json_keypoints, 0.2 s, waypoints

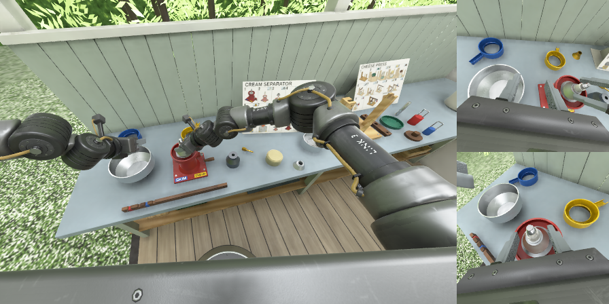R 579 180 942, 36 67 -65, 88 -47 0, 58. L 545 342 1009, 77 -3 -64, -4 -100 0, 50. Base. Camera 126 -3 1448, 62 -3 -78, -4 -100 0
{"right": {"points": [535.1, 99.9, 1019.3, 544.3, 198.9, 941.8, 612.8, 162.0, 941.8]}, "left": {"points": [452.9, 345.5, 1086.4, 543.4, 306.5, 1009.3, 546.2, 376.7, 1009.1]}, "base": [0.0, 0.0, 0.000]}

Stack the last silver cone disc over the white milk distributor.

{"right": {"points": [519.0, 58.1, 1054.3, 528.4, 157.7, 977.5, 596.9, 120.7, 977.4]}, "left": {"points": [453.3, 345.8, 1086.6, 543.1, 305.7, 1009.5, 546.9, 375.9, 1009.4]}, "base": [-0.3, 0.0, -0.001]}
